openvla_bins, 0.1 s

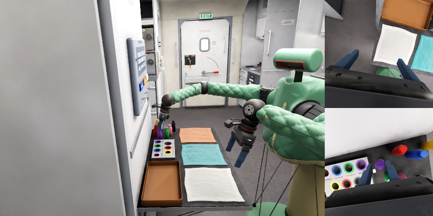R -23 136 1468, -29 91 31, 4 -31 95, 38. L 291 198 831, -29 91 30, 2 -31 95, 110. Base. Camera 694, -5 -95 -31

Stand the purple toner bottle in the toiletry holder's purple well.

128 132 129 128 128 128 88 128 128 128 128 128 128 255 128 128 128
